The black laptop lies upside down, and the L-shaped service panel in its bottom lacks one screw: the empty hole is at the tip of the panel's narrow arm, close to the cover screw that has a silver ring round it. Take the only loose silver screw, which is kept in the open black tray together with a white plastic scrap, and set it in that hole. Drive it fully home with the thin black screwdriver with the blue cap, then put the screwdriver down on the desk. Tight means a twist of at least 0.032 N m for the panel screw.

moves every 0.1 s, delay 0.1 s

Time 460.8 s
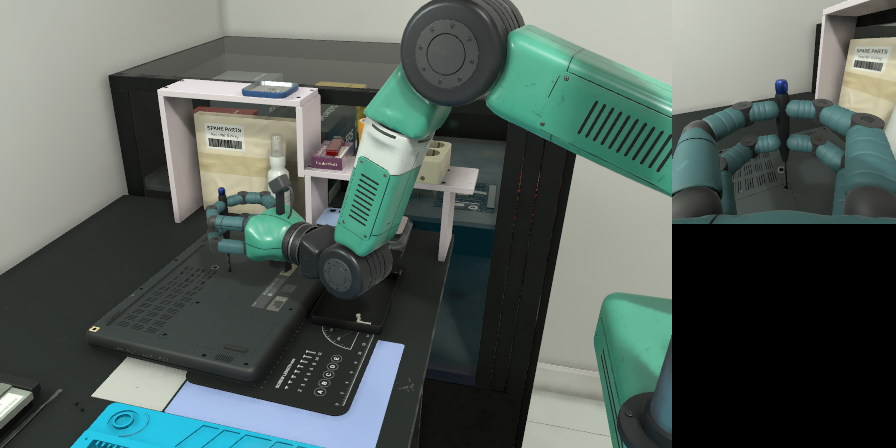C526 R456592448423500564564500577005t518489630i518510630m482510630r482489630e530523393

R500503500499511500500
R500503500499507500500
hold
hold
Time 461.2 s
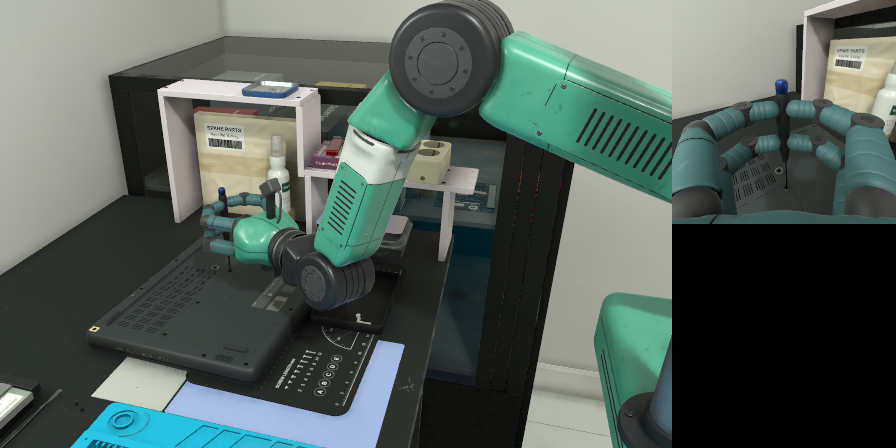C526 R456592448431500572572501569005t518489630i518510630m482510630r482489630e528523389

R500503500500501499500
hold
hold
hold
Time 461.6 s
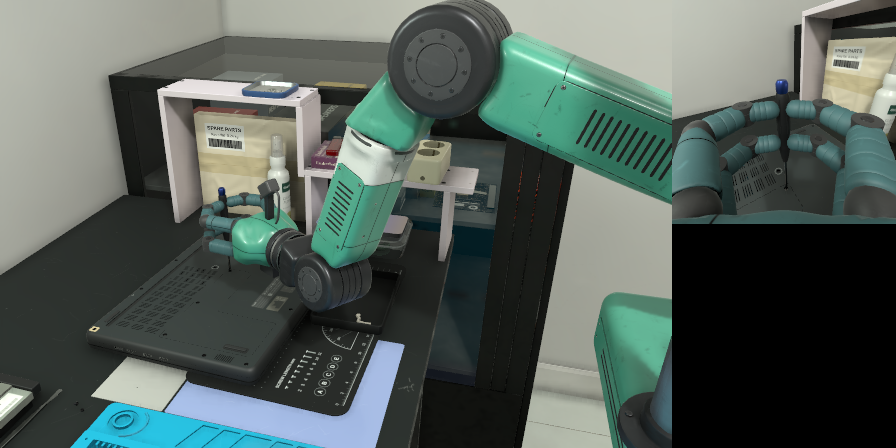C526 R456592448432500573573500568005t518489630i518510630m482510630r482489629e528524389

R501499500
R501494500
R500490500i500480484m500479483
R501487500499500500500
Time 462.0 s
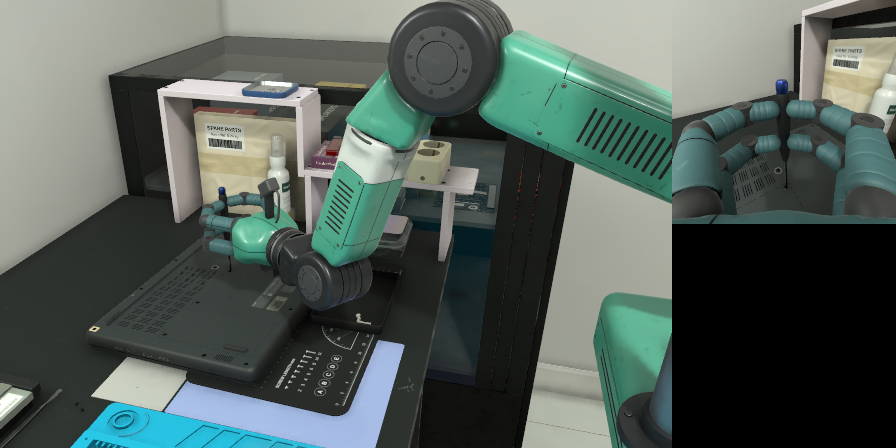C526 R457591448432500573573500568005t518489630i518510630m482510630r482489629e528522388

R505485500493499501500
R511483501486499502500
R516485500481499502500
R517489499479499501500
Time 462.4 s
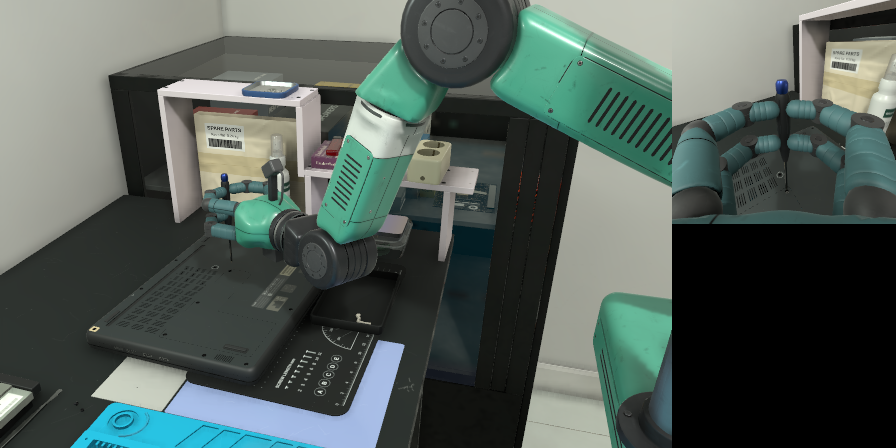C526 R459585448431508572572509568005t518489630i518510630m482510630r482489629e534511388

R518493497479500501500
R520495495478500500500
R522497492478501500500
R523499490479502499500
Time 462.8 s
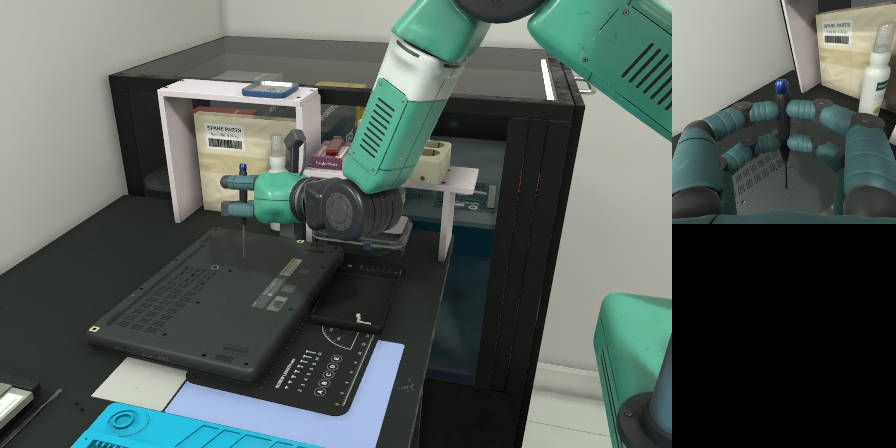C526 R466583447431528567572528563005t518489630i518510630m482510630r482489629e543498387

R523502487479502499500
R524505485479503498500
R526507484479504497500
R527508482479504496500
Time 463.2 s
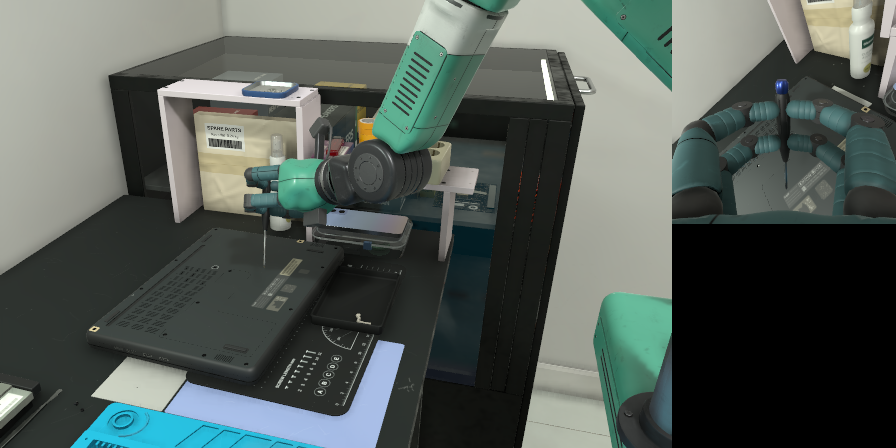C526 R476585442434547559575543550005t518489630i518510630m482510630r482489629e551489385

R527510480480505496500
R528512478480505495500
R528514477480506494500t500509495i500480483m500479482r500519489
R528514476480507493500
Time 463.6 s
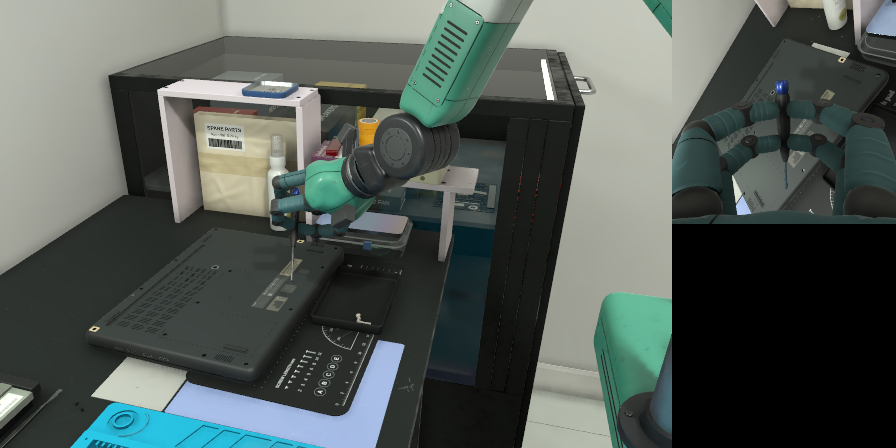C526 R487589434441565548581549533005t518489630i518510630m482510630r482489629e557483383

R528516476481507493500
R528517475482507492500
R529518475482508491500
R528518474483508490500
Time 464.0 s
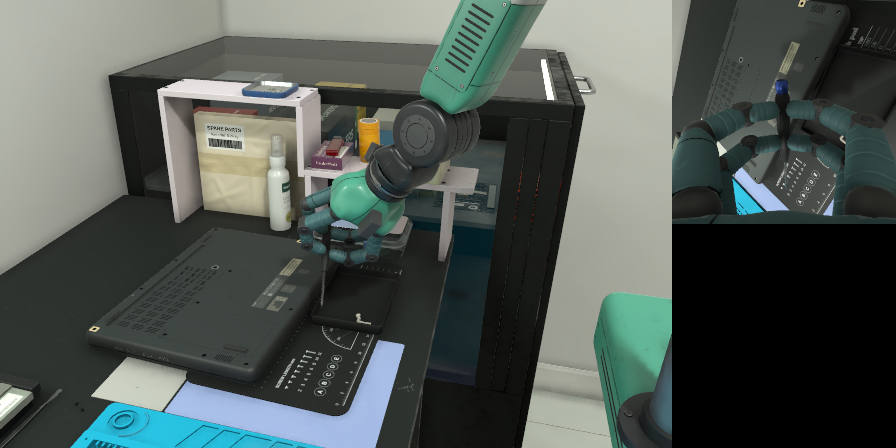C526 R499596424453581535588546513005t518489630i518510630m482510630r482489630e561480382

R528519474483508489500
R526520475484508488500
R525520477485509488500
R524520477486509487500
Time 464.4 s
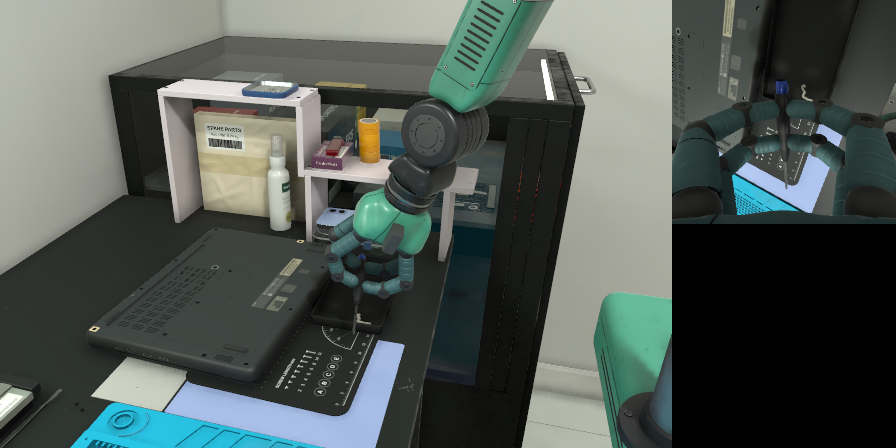C526 R510604414469593520594533494005t518489630i518510630m482510630r482489630e560480382

R524519478487509486500
R523520479488509485500
R522524479489507485500
R520528479490505486500
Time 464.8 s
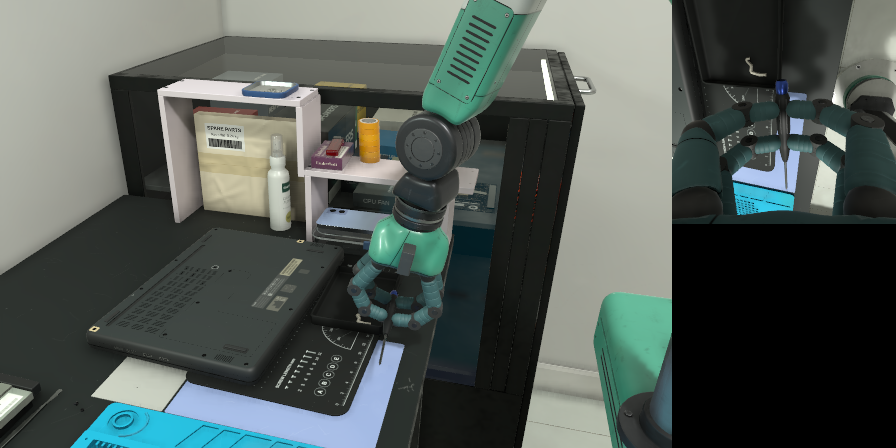C526 R520612405489599507597512478005t518489630i518510630m482510630r482489630e556483383

R513527485494502491500
R506521493497501496500
R501514499
R500510501
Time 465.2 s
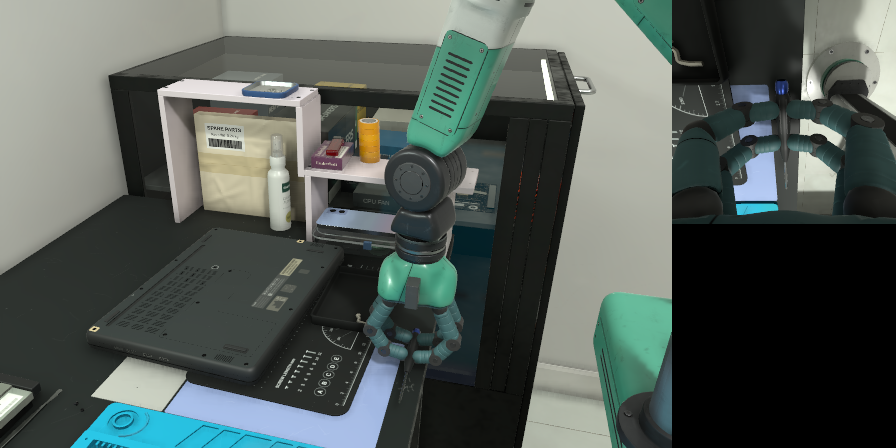C526 R525621400500600500597500474005t518489630i518510630m482510630r482489630e550489386

R500507501
R500505500
hold
hold
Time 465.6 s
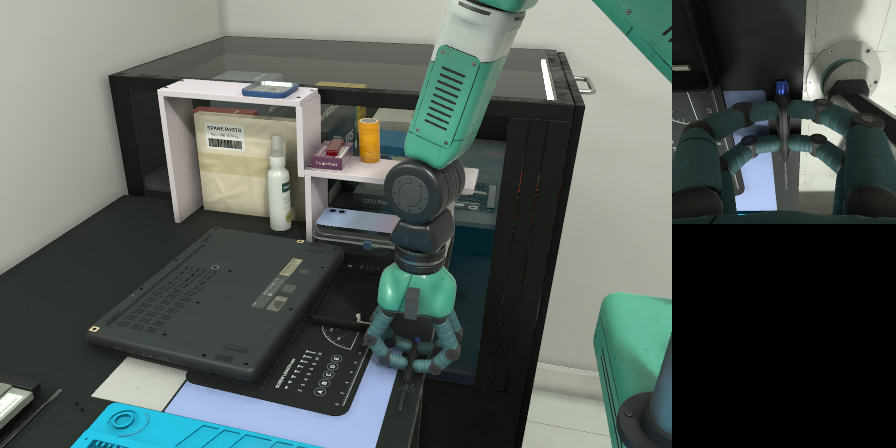C526 R525624401500600500597500474005t518489630i518510630m482510630r482489630e549491386

hold
Rt500505498i500488492m500487491r500511495
Rt500501500i500498500m500498500r500502500
Rt500498500i500502500m500502500r500498500
Rt500496500i500504500m500504500r500496500
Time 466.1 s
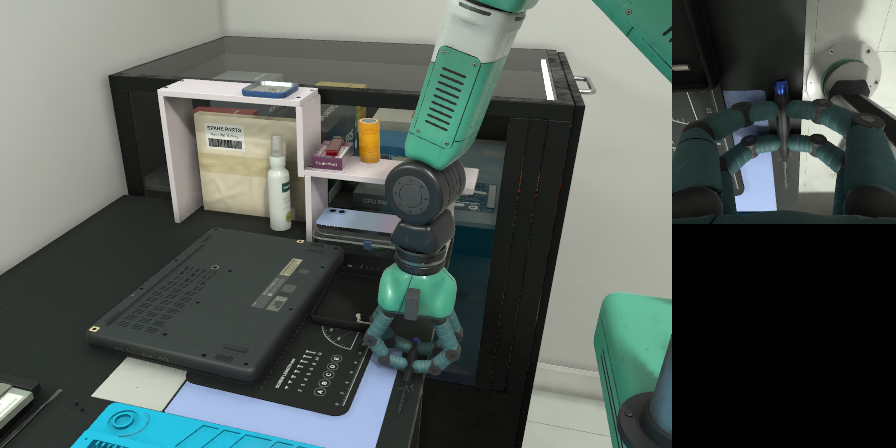C526 R525624401500600500597500474006t518488630i518510630m482510630r482488630e549490386

Rt500492500i500510500m500509500r500492500
Rt500491500i500510500m500510500r500492500
Rt500496500i500507500m500506500r500495500
Ri500502500
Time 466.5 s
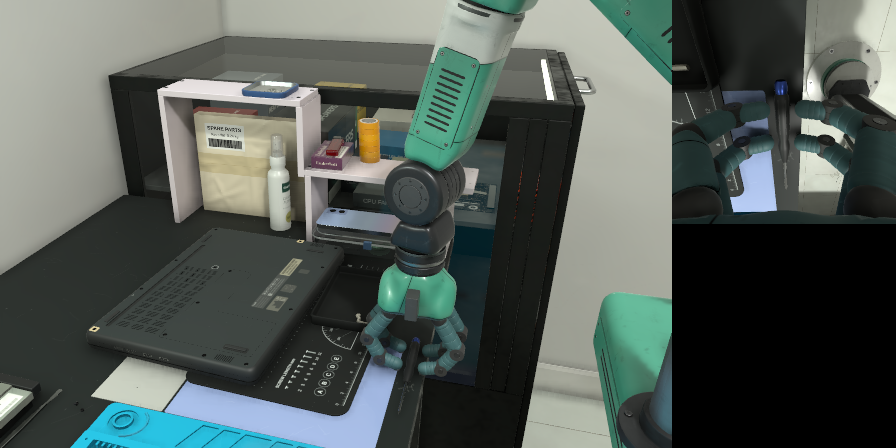C526 R525624400500600500597500474025t518479630i518520630m482520630r482480630e549491386

Rt500501501i500500501m500500501
hold
R500498500
R500494500
R500487500
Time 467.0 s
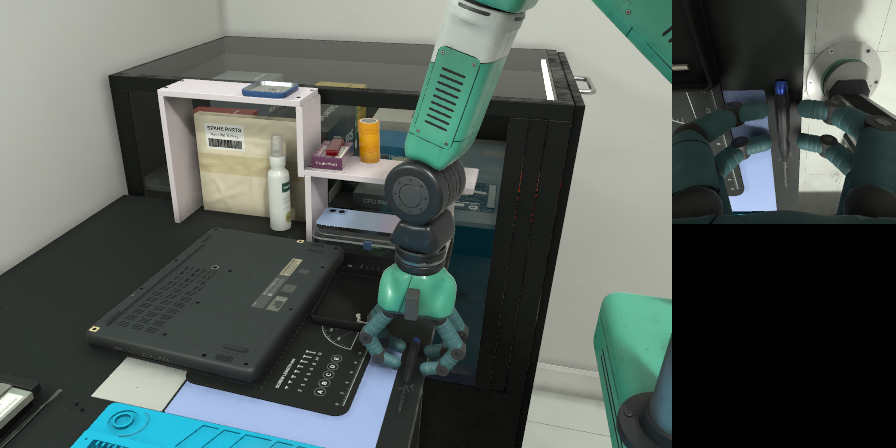C526 R525623400500600500597500474024t518480631i518520631m482520631r482480630e550490386

R500479500
R500478500
R500486500
hold
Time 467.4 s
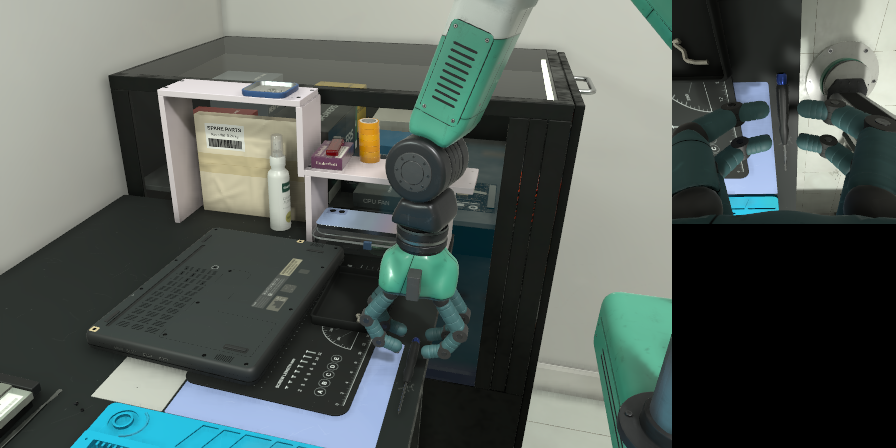C526 R525616400500600500597500474024t518480631i518520631m482520631r482480630e554485384

hold
hold
R498485501504500505500t500495500i500505500m500505500r500495501
R495470503507500510500t500486503i500517506m500517506r500484507
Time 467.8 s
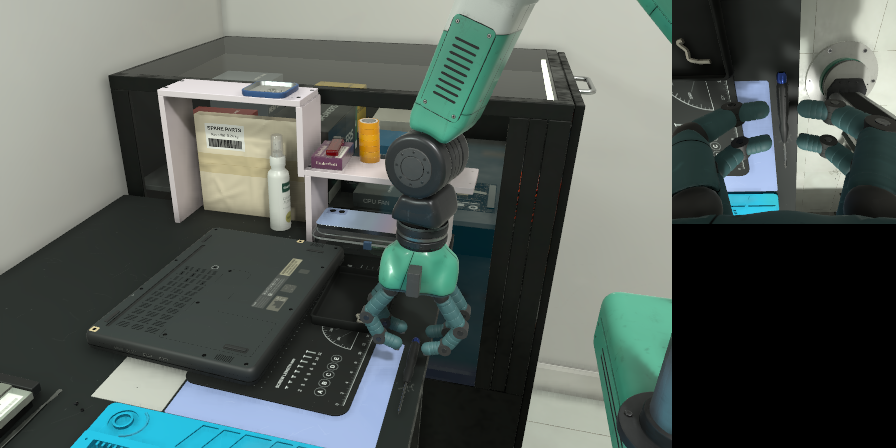C526 R525615401498600501597502474026t518479631i518520631m482520631r482479630e555484383

R491461505509500515500t500483510i500523514m500523514r500478515
R487464509510500515500t500472515i500526514m500526514r500474514
R480469513510500515500i500519508m500519508r500481508
R475473515509500514500i500511503m500511503r500488503
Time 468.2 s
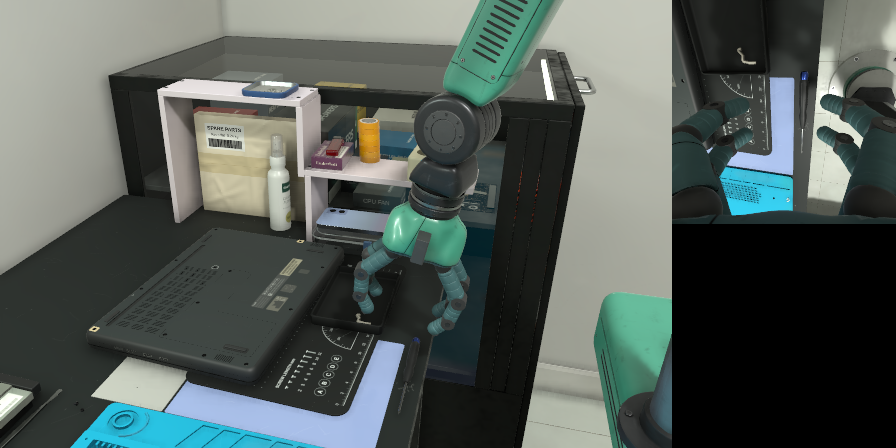C526 R519601404478597513594524476083t518450646i518549646m482549646r482451646e566474376

R472479517508500513500i500505501m500505501
R469483520508500513500
R467487521508500512500t500499499
R469490520506500510500
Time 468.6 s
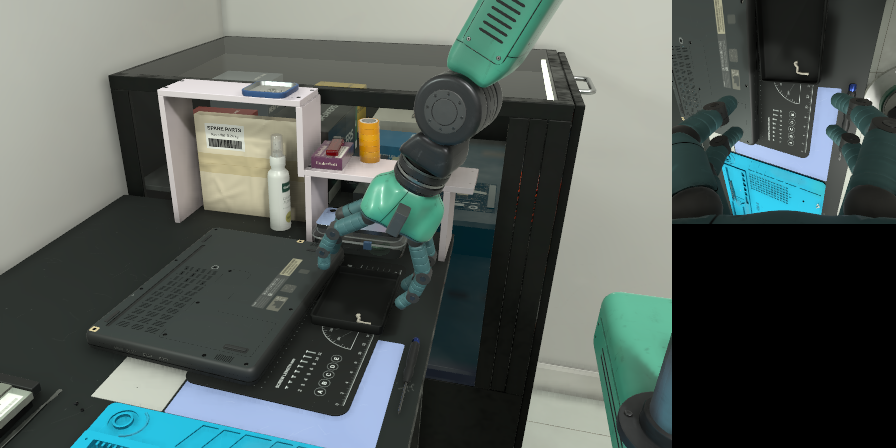C526 R507593411462590523588543480092t518447647i518554647m482554647r482446647e567474376

R480494513504500506500
R491498506
hold
hold
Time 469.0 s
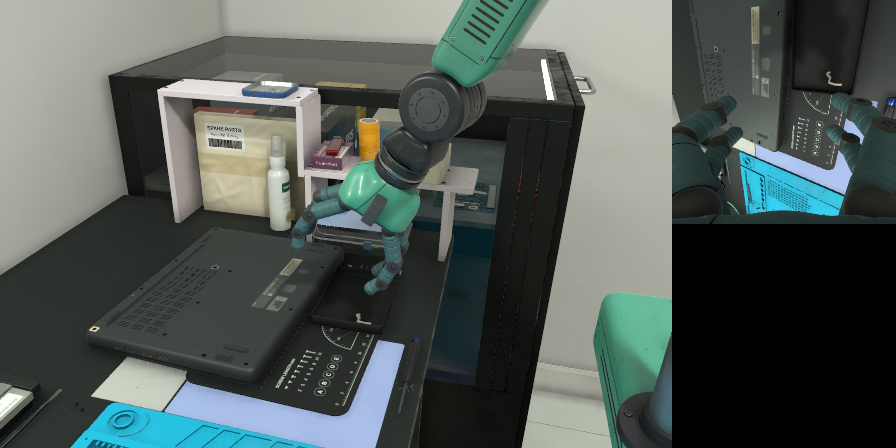C526 R501591415457587526586548481092t518446646i518554647m482554647r482446647e565475377

hold
hold
hold
hold
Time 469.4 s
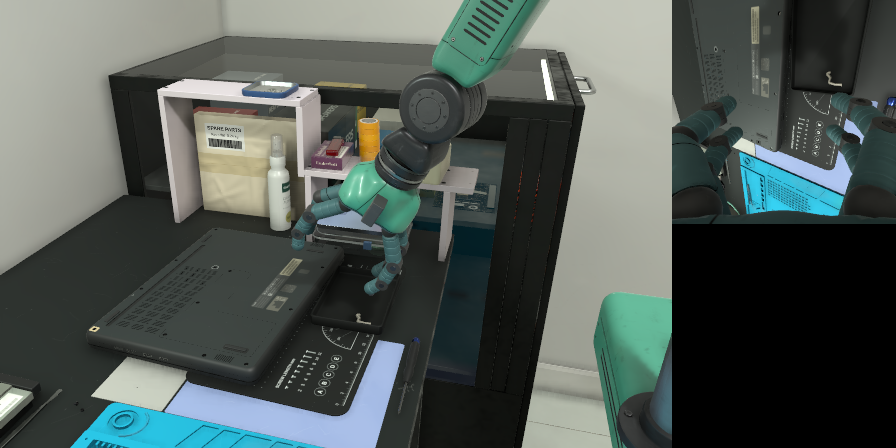C526 R501592415457587526586548481092t518446646i518554647m482554647r482446647e565475377

hold
hold
hold
hold
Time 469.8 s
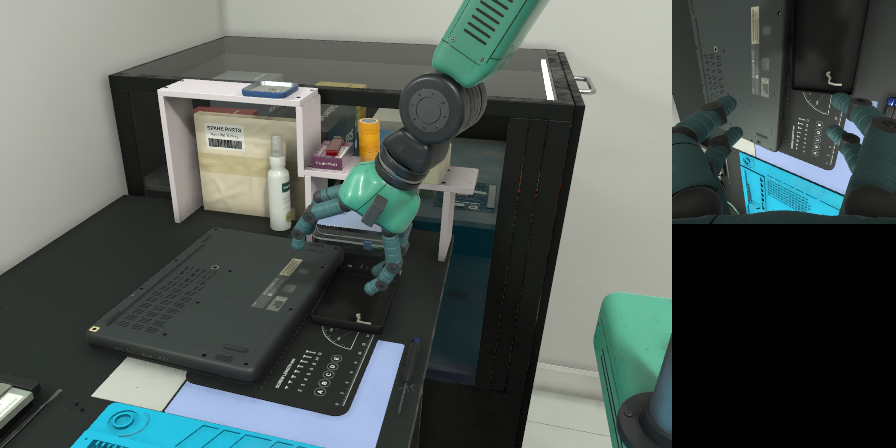C526 R502592415457587526586548481092t518446646i518554647m482554647r482446647e565475377

done
